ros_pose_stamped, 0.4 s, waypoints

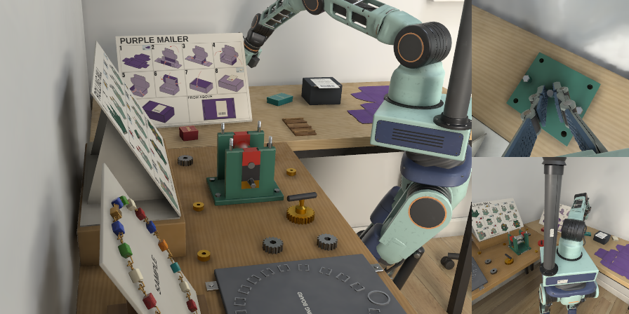R 741 -373 37, 49 -7 -87, -15 -99 0, 13. Base. Camera -116 1446 633, 37 -83 -41, -91 -42 3
pose: {position: {x: 0.7410, y: -0.3727, z: 0.0370}, orientation: {x: 0.963, y: -0.072, z: 0.258, w: 0.019}}
gripper: {position: 0.0131}
base: {forward: 0.0000, left: 0.0000, turn_left: 0.000}

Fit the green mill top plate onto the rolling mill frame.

pose: {position: {x: 0.7101, y: -0.3894, z: 0.0833}, orientation: {x: 0.975, y: -0.092, z: 0.203, w: 0.008}}
gripper: {position: 0.0000}
base: {forward: -0.0003, left: 0.0001, turn_left: 0.000}
